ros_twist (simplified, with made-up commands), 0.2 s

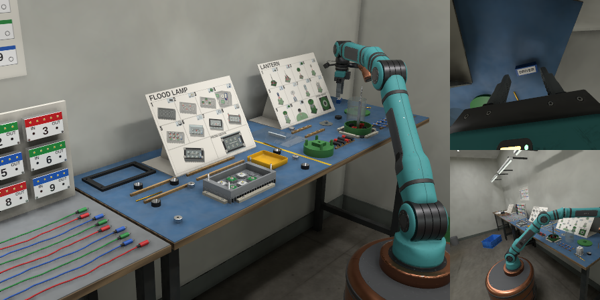R 785 -637 50, 0 0 -100, 32 -95 0, 62. Base. Camera -501 1696 730, 62 -70 -36, -75 -66 1

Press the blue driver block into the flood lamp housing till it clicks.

twist: {linear: {x: 0.006, y: -0.007, z: -0.077}, angular: {x: 0.00, y: 0.00, z: 0.00}}
gripper: {position: 0.062}
cmd_vel: {linear: {x: 0.000, y: 0.000}, angular: {z: 0.00}}
